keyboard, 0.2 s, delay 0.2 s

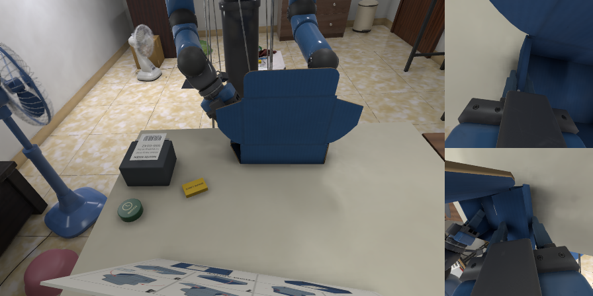R 13 446 600, 50 85 -19, -85 52 8, 53. L 241 499 570, -5 86 -51, -100 0 8, 14. Base. Camera 1323, -5 65 75, 100 8 0

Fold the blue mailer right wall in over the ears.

R> d6 f3 s2 k3 e2 j7 x7 L> x2
